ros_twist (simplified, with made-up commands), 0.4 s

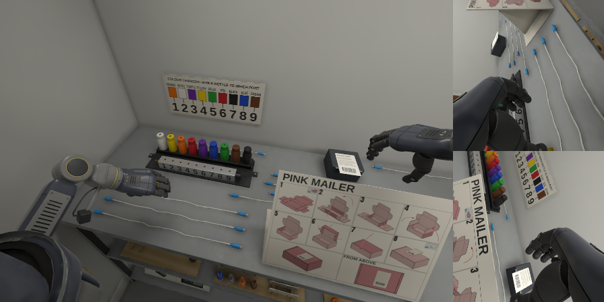R 522 -250 1181, 25 -10 -96, 64 77 9, 65, tips 15 6 124, 20 87 125, 4 86 125, -13 87 122, -28 89 109. L 413 357 980, 39 8 -92, -27 96 -3, 67, tips 15 -6 124, 21 -87 125, 4 -87 125, -12 -88 121, -27 -88 109. Base. Head 16 43. Camera 112 23 1526, 70 20 -68, 28 -96 0

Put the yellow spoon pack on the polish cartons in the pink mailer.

right_twist: {linear: {x: 0.000, y: 0.000, z: 0.000}, angular: {x: 0.00, y: 0.00, z: 0.00}}
right_gripper: {position: 0.066}
right_thumb: {thumb_x: 0.000, thumb_y: 0.000, thumb_z: 0.000}
right_index: {index_x: 0.000, index_y: 0.000, index_z: 0.000}
right_middle: {middle_x: 0.000, middle_y: 0.000, middle_z: 0.000}
right_ring: {ring_x: 0.000, ring_y: 0.000, ring_z: 0.000}
right_little: {little_x: 0.000, little_y: 0.000, little_z: 0.000}
left_twist: {linear: {x: 0.081, y: 0.077, z: -0.019}, angular: {x: -0.28, y: 0.16, z: 0.90}}
left_gripper: {position: 0.066}
left_thumb: {thumb_x: 0.000, thumb_y: 0.000, thumb_z: 0.000}
left_index: {index_x: 0.000, index_y: 0.000, index_z: 0.000}
left_middle: {middle_x: 0.000, middle_y: 0.000, middle_z: 0.000}
left_ring: {ring_x: 0.000, ring_y: 0.000, ring_z: 0.000}
left_little: {little_x: 0.000, little_y: 0.000, little_z: 0.000}
cmd_vel: {linear: {x: 0.000, y: 0.000}, angular: {z: 0.000}}
head: {pan: 0.00, tilt: 0.00}
